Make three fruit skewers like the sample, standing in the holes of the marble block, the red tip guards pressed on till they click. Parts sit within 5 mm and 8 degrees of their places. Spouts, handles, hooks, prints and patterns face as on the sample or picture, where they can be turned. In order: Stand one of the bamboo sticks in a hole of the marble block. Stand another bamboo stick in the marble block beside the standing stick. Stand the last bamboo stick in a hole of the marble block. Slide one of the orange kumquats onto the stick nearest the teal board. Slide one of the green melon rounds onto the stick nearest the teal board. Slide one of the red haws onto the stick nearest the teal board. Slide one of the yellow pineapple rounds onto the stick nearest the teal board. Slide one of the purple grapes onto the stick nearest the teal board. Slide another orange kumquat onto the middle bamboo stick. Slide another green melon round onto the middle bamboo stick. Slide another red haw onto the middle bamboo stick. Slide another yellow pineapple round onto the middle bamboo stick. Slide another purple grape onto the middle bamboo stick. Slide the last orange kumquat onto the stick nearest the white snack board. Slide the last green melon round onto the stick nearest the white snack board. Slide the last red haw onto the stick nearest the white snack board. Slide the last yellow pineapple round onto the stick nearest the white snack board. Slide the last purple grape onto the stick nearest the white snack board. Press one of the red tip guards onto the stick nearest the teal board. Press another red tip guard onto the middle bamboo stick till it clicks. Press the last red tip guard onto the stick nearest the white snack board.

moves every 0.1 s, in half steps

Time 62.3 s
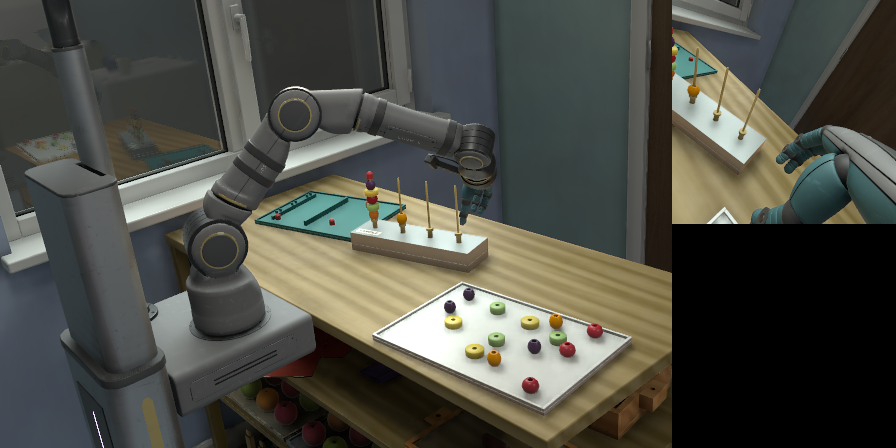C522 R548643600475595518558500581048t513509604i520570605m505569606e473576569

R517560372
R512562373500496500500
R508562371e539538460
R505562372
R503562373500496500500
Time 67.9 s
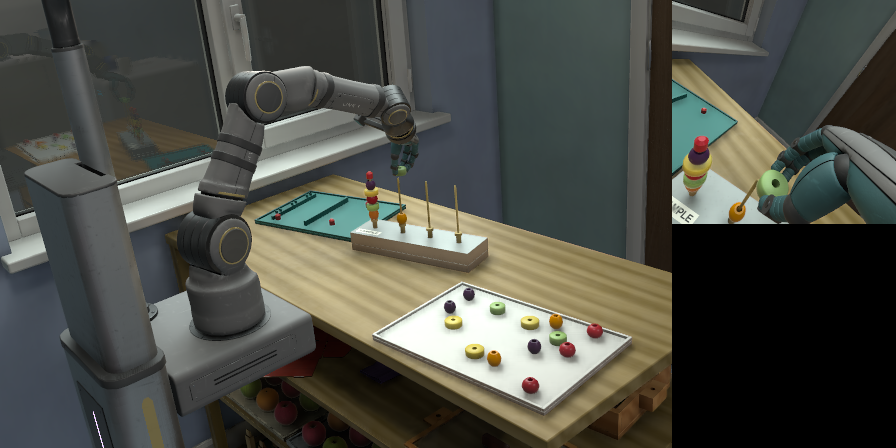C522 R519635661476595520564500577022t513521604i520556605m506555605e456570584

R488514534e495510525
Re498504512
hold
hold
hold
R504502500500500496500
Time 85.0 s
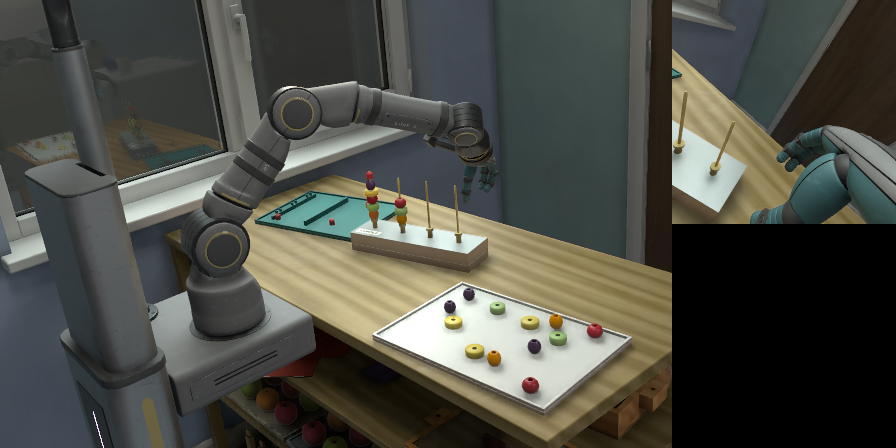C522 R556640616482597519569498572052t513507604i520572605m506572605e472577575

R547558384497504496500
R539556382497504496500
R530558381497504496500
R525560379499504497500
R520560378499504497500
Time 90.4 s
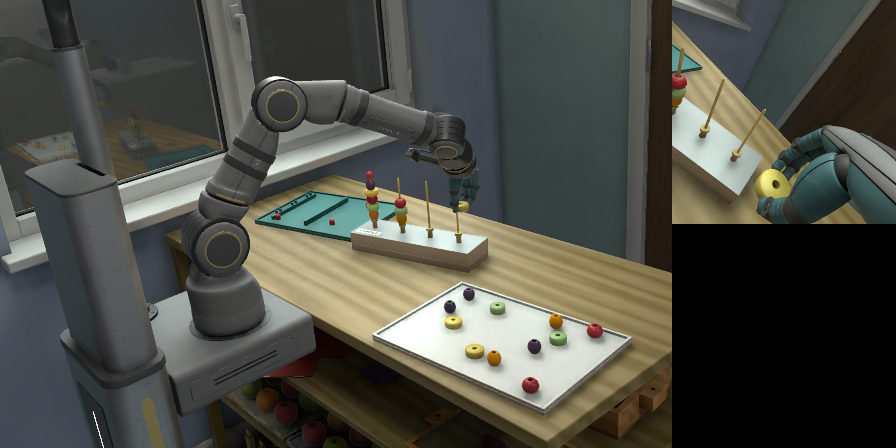C522 R545642618487598516564496577026t513519604i520557605m506557605e465571573

R441448614502490501500
R436452613500490500500
R434458614500490500500
R431472615500492500500
R431486615500492500500
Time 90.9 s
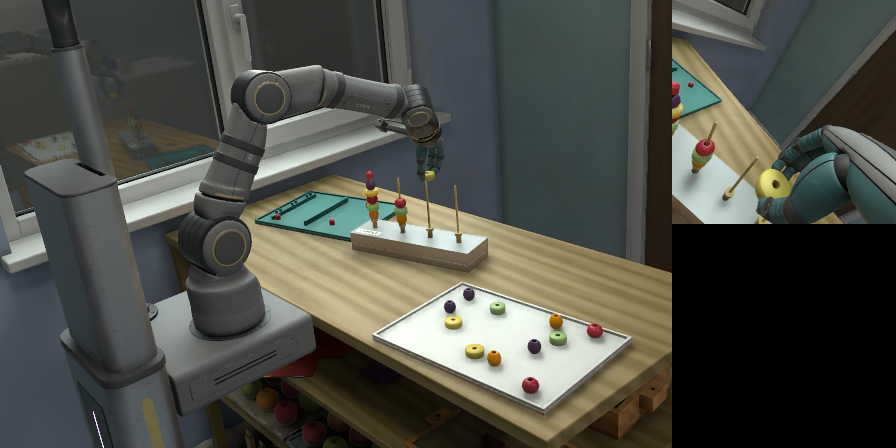C522 R531633643485598515558496581026t513519604i520557605m506557605e458569578

R434504610500492500500
R440516599500492500500
R453524579
R469526556502496501500
R483518530t500514497
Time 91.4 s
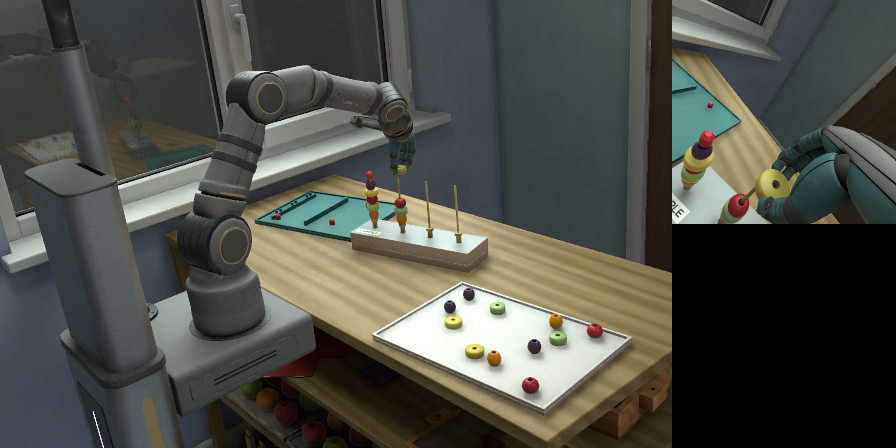C522 R519635663485598514555497584026t513519604i520557605m506557605e456570585

hold
R499502502
hold
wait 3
R502500497
hold
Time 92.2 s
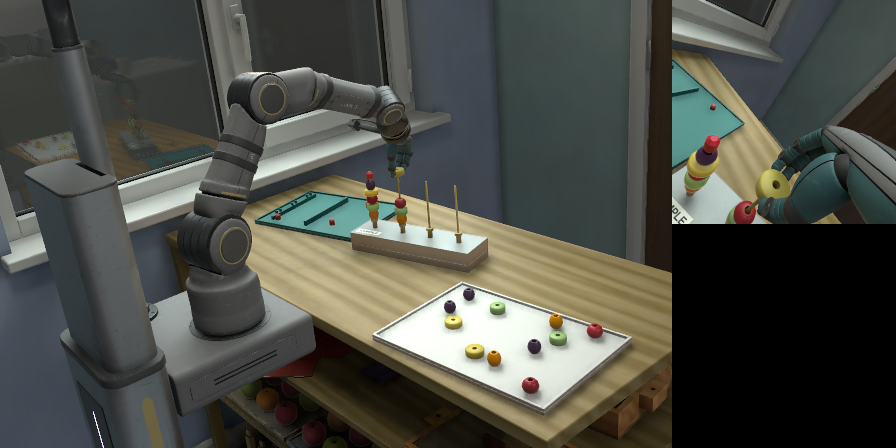C522 R518637664484598515554496584026t512519604i520557605m506557605e456571585

hold
hold
R502502501
R503506502
R503510502
R502514501
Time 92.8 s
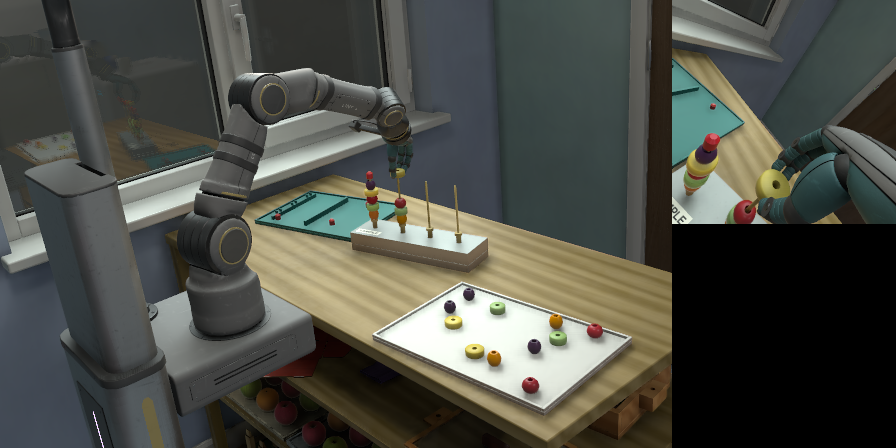C522 R518638664484598514554496584026t512519604i520557605m506557605e457571586

R500518500
R501524498
R501532498
R501544498
R500552500
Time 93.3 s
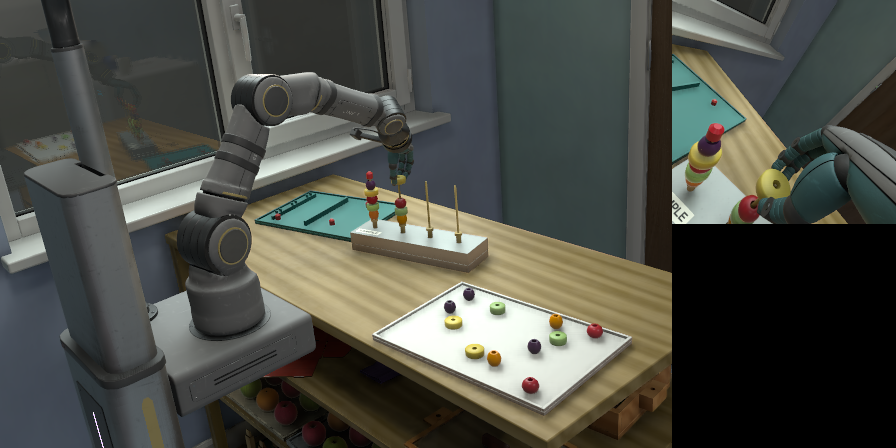C522 R518643664484598515554496584025t512519604i520557605m506557605e458572586

R500554500498500499500
R501548498t502514497
R501540498
R501526498
hold
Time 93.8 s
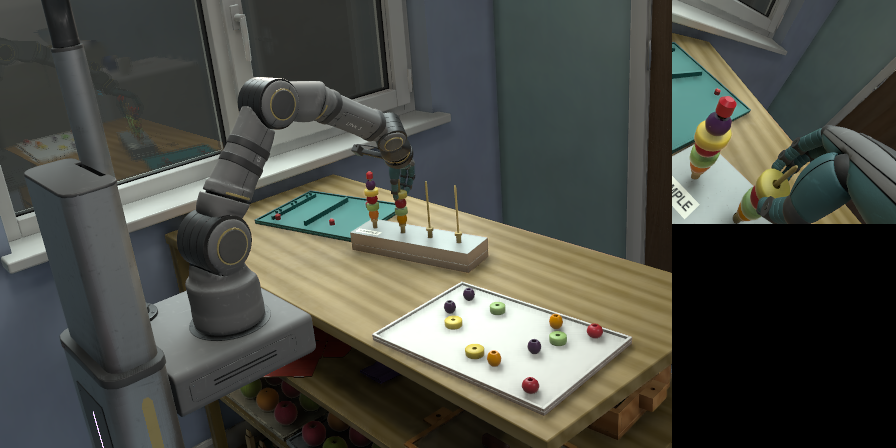C522 R519651664485598514554496584025t513519604i520557605m506557605e460574587

hold
hold
R500502500t501511498i500495499m499495499
R500498500t500504500i500498500m500498500
R500496500t500499500i500501500m500501500
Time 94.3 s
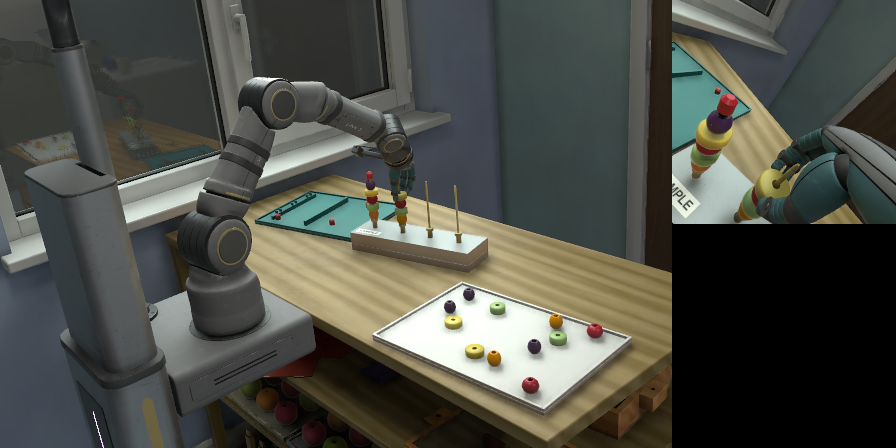C522 R518651664485598514554496584027t513518605i520558605m506557605e460574587

R501492498t500499500m500501500
R505480496t500499500i500502500m500502500
R508466491t500498500i500502500m500502500
R514450478t500495500i500506500m500507500
R521440463t500494500i500507500m500508500
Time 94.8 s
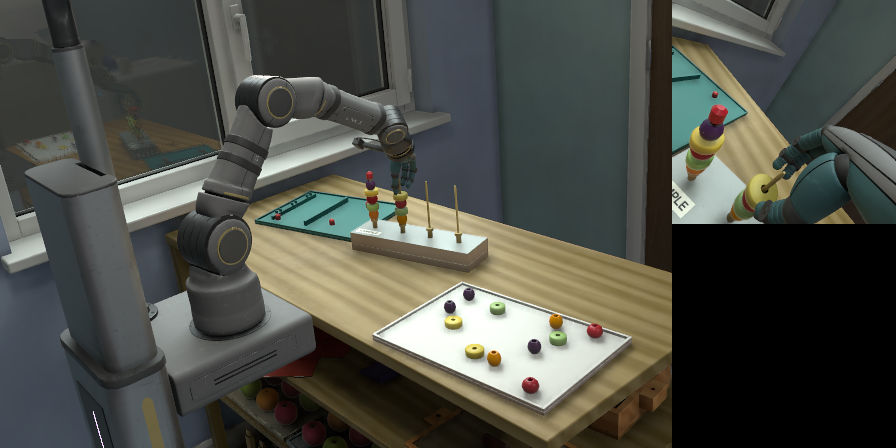C522 R520645662485598514554496584036t513514605i520562605m506562605e459573586

R526436441500498500500t500496500
R531434421499496502500t500499500
R538440400499494502500e491480463
R542450388499494502500
R544470380499494502500
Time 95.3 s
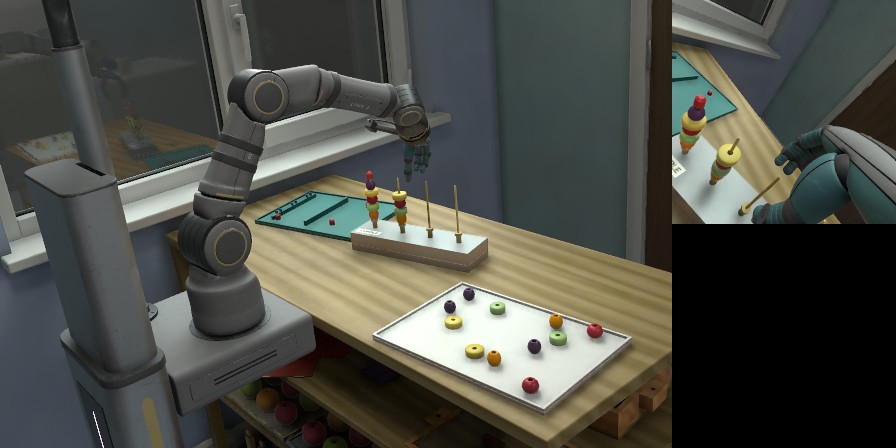C522 R527633644484598513552497586043t513511605i520567605m506567605e457568579

R545492376497494501500
R544522380
R541548386497494501500
R540568392
R537580397499494502500
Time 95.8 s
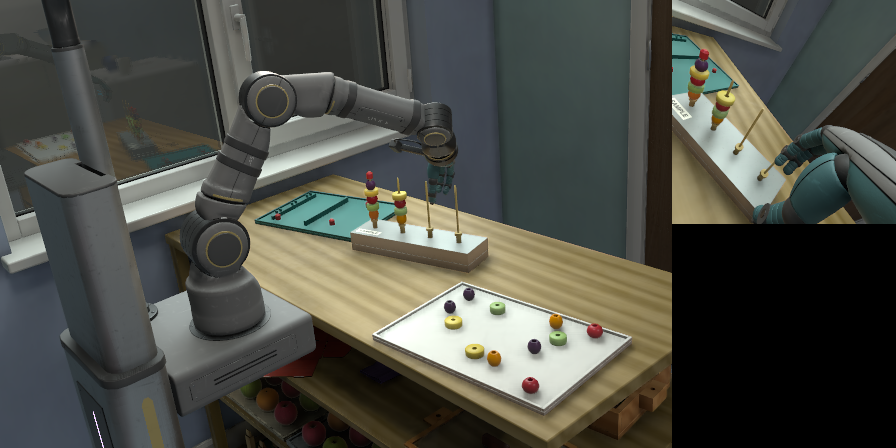C522 R536640619483598512548498588043t513512605i520567605m506567605e462569572

R537586402499494502500
R534592407499494502500
R533594408497496501500
R531596412497496501500
R528592422497496501500
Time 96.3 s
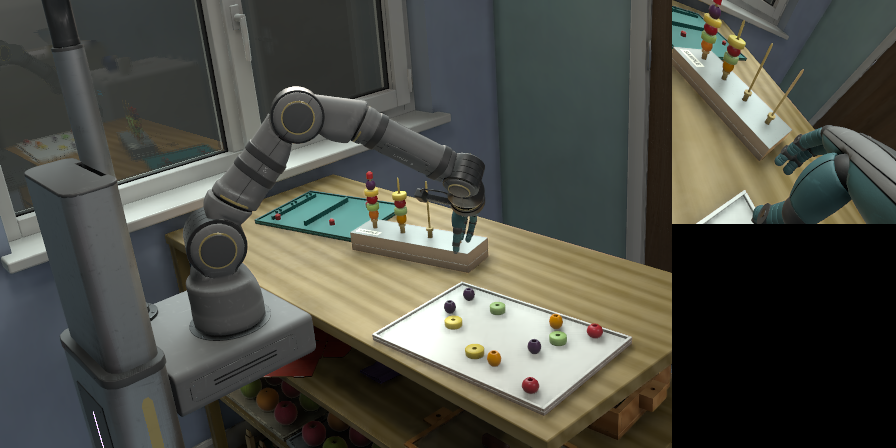C522 R544660599482598510545499589043t513512605i520567605m506567605e473576568

R522588432497496501500
R513576452498496499500
R505560471
R502536488500498500500
R500516496
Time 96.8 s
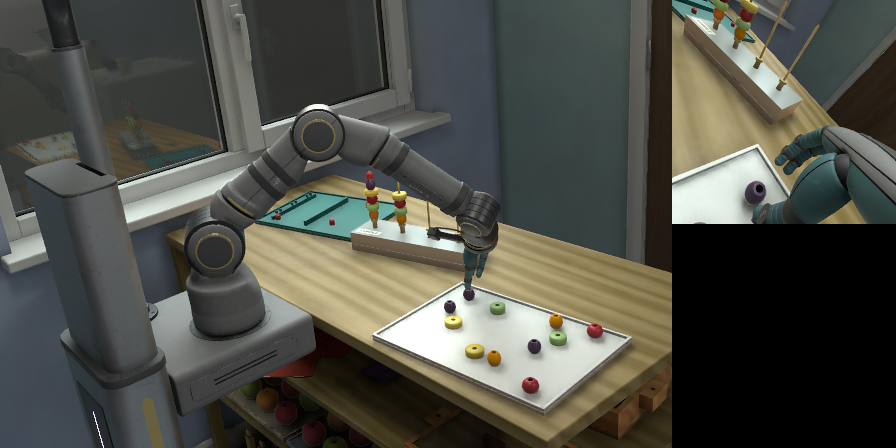C522 R546674591481598509543500590043t513512605i520567605m506567605e482584565

hold
hold
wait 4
R499500502
hold
hold
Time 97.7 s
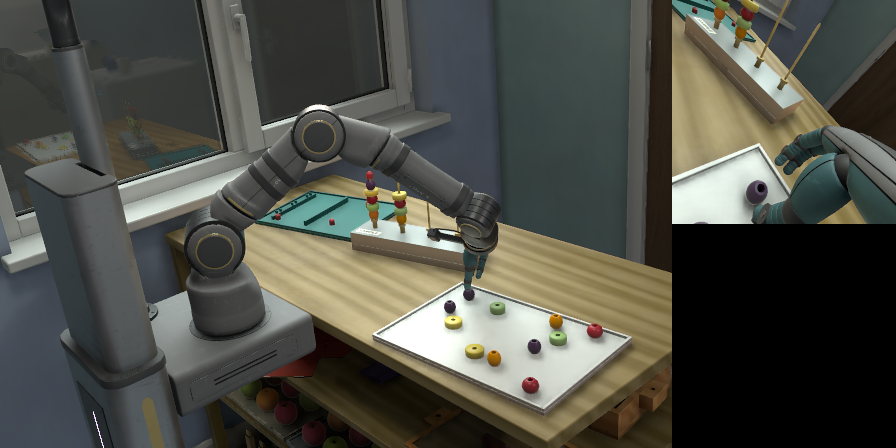C522 R546674591481598509543500591043t513512605i520567605m506567605e482584565

hold
hold
R497516501t500506500i500495500m500495500
R494534503
R493542505t500506500i500495500m500495500
R494536503t500505500i500495500m500495500
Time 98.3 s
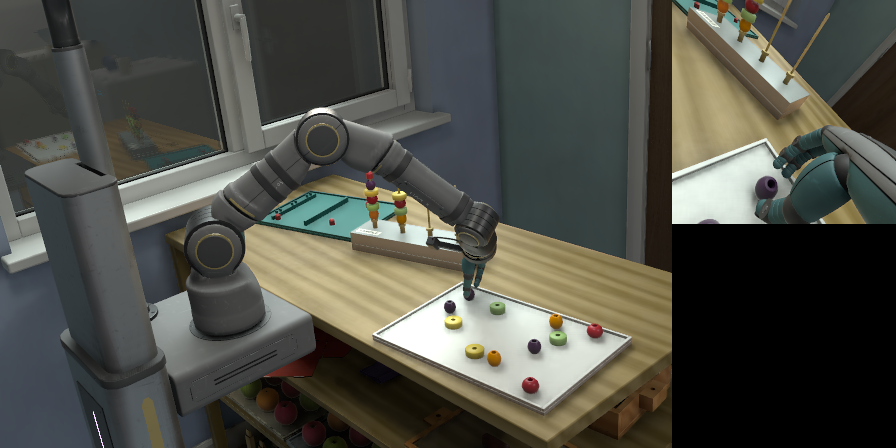C522 R545679591481598509542500591032t513517605i520562605m506562605e483586565

R496522503t500505500i500495500m500495500
R497512501t500505500i500495500m500495500
Rt500505500i500495500m500494500
R500502500t500505500i500495500m500494500
Rt500505500i500495500m500494500
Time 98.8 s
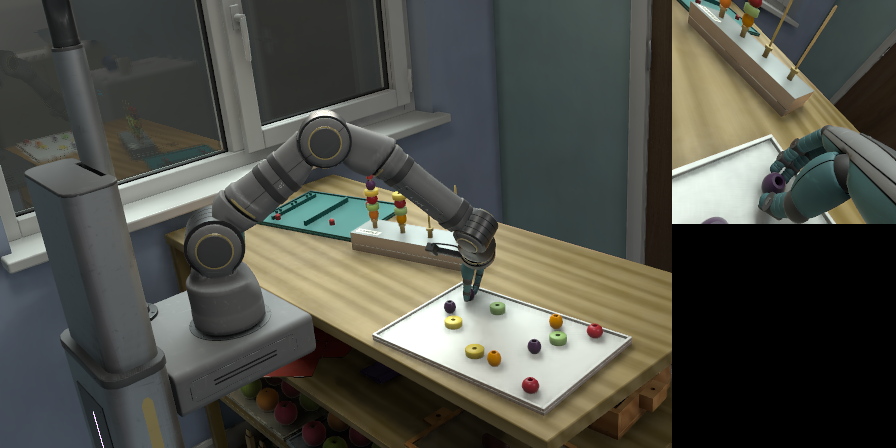C522 R544681592481598509543500591019t513523605i520554606m506555606e484587565

Rt500500499m500500499
Rt500507498i499498499m500497498
Rt501512496i499496498m500495497
Rt501514496i499496498
R500498500t501511498i499496499m499495499
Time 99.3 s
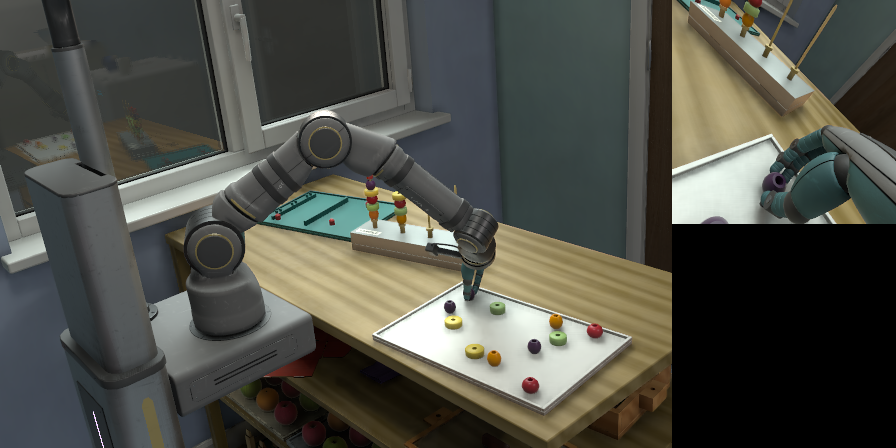C522 R544681592481598509543500591016t513525604i520553605m506554605e484587565

R500482500t500509498
R500466504e485482510
R494446519m500495498
R487434539
R478424559
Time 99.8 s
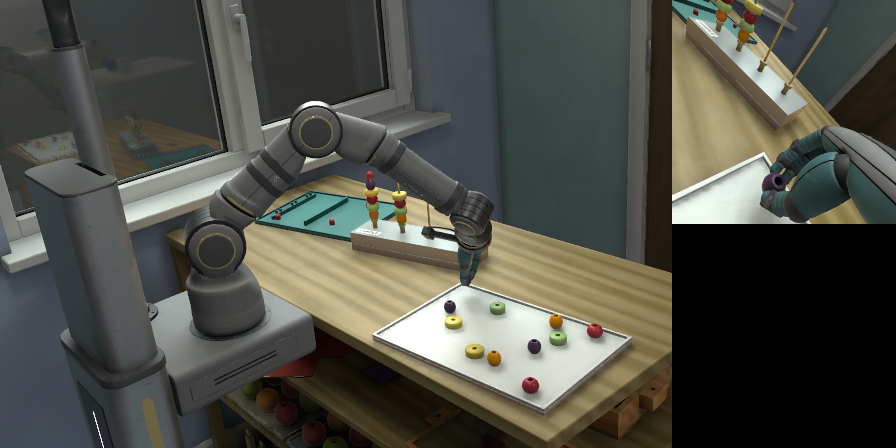C522 R543672595481598509543500590016t513525605i520554605m505553605e480583567

R473418577t500510497i499495498
R467416592
R465414599t501512497m500494498
R463414606t501513496i499494498
R463414606
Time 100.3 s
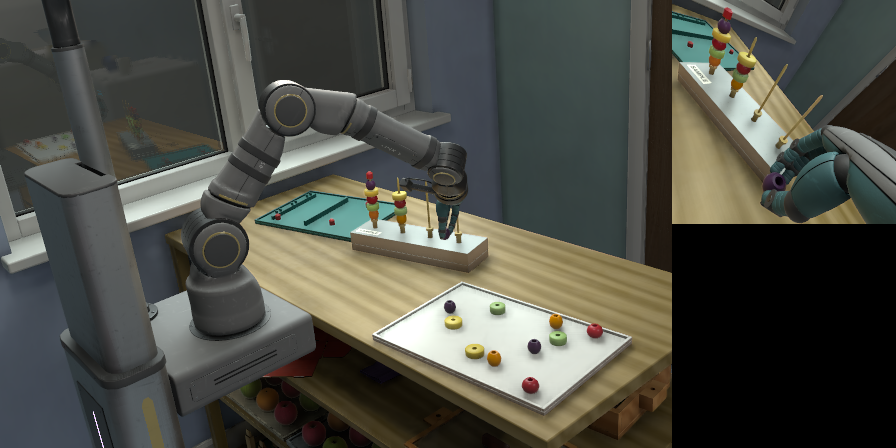C522 R536654615481598508543500590015t513526604i520553605m505553605e469574572

R462416607
R462418607
R462420609
R462424612
R459432617
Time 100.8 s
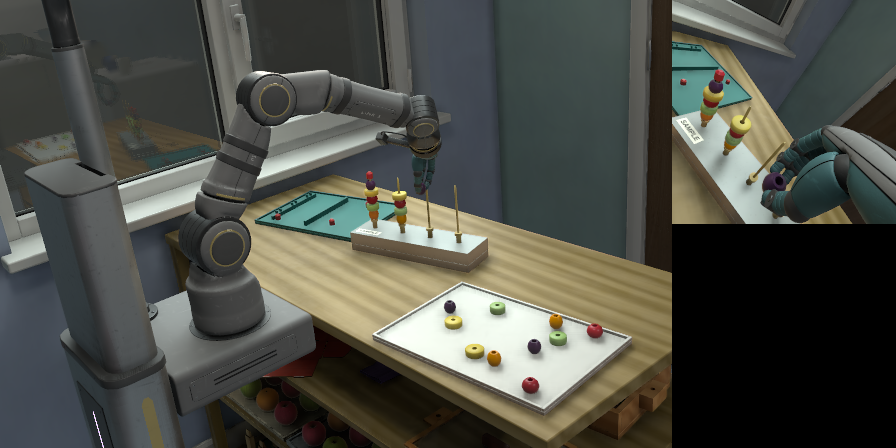C522 R527637639481598508543500590015t513526604i520553605m505553605e461569577

R458444619
R459470617
R462496607
R471520585
R478528559
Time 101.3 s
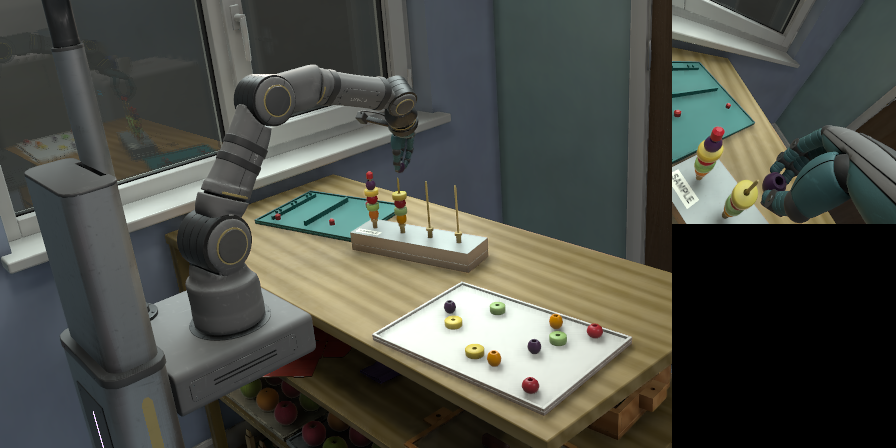C522 R519634661481598508543501591015t513526604i520553605m505553605e459572585

R490522531
hold
hold
R501500498
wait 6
R502502497m500493497
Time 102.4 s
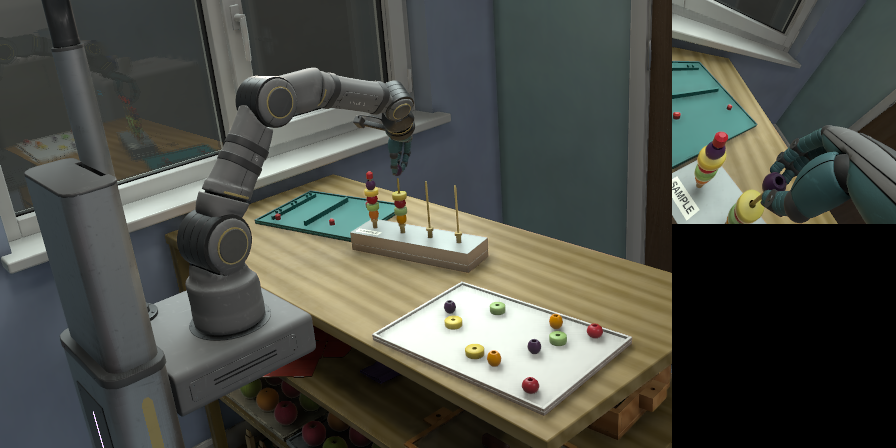C522 R518636664481598509543500591015t513526604i520553605m505553605e459573587

R502506497
R502510497
R501514498
R501518498
R501524498
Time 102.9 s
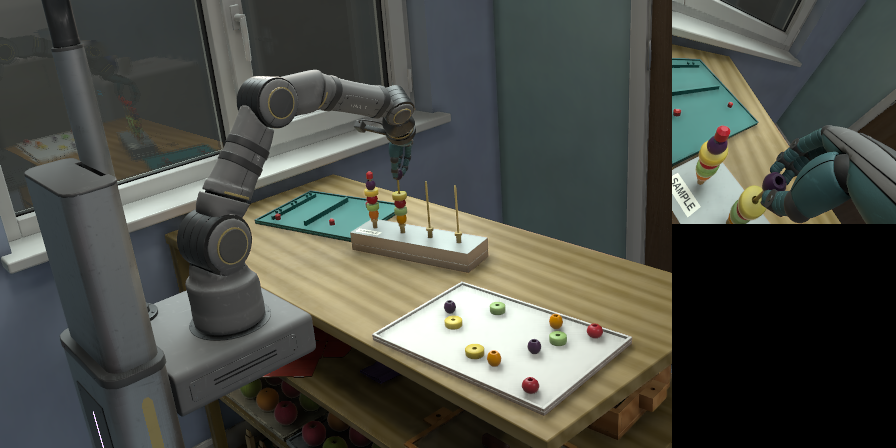C522 R518639664481598509543500591015t513526604i520553605m505553605e460573587

R501536498
R501548498
R500550500
R500542500e505512512
R500526500
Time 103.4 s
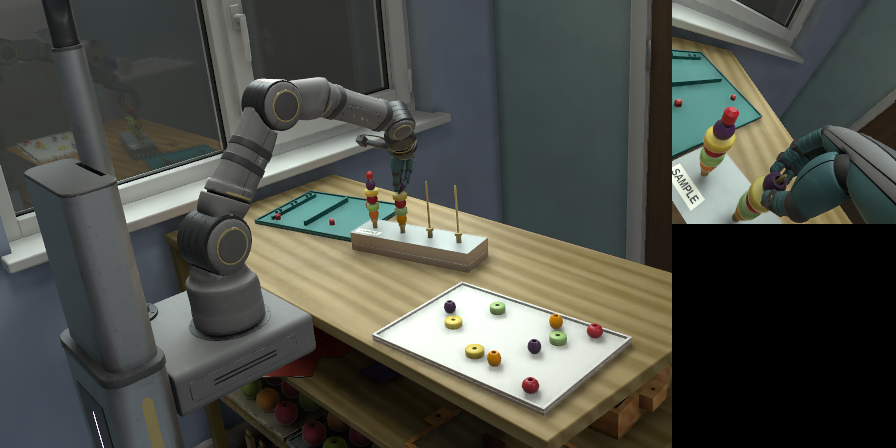C522 R518647664481598509543500590015t513526604i520553605m505553605e461575588

hold
hold
hold
R500502500t500509497i499495499m500495498
R500500500t500503499i500498499m500498499
R500496500t500499500i500501500m500501500
